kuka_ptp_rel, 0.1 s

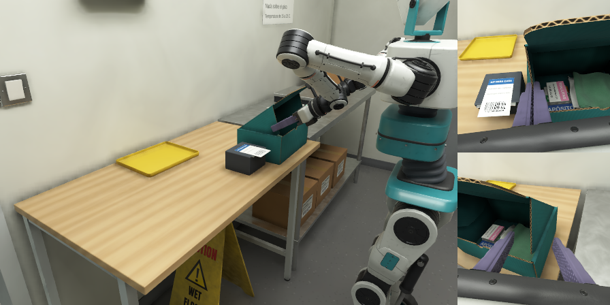R joints 102 62 -126 138 8 -45 105, 486 -140 150, 76 39 -52, 32 -92 -23, 77. L joints 109 26 -130 136 26 -86 131, 487 127 145, 84 2 -54, 5 -100 4, 2. Torso joints 401. Base. Camera -45 1203 536, 53 -76 -38, -82 -57 -1

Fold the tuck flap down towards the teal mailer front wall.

R: PTP_REL {A1 0.66, A2 2.95, A3 -0.91, A4 -1.98, A5 0.85, A6 8.17, A7 -2.78}
R: GRIP(81.6)
L: PTP_REL {A1 -0.12, A2 -0.01, A3 -0.09, A4 -0.02, A5 -0.17, A6 -0.03, A7 0.08}
L: GRIP(0.0)
SET_torso({t1 0.8})
